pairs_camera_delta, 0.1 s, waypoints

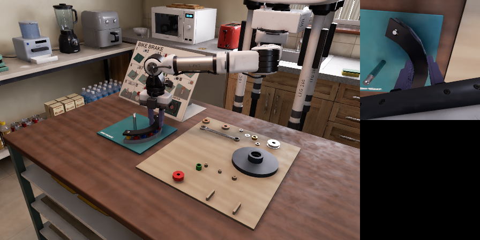R -90 10 999, -2 89 46, 95 17 -28, 28. Base. Camera 536, 2 -89 -46

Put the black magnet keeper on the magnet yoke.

position x=+0 y=+0 z=+0 rotation rx=-0.2 ry=+0.5 rz=+0.1 grip=-27 | base forward=+0 left=+0 turn_left=+0.0
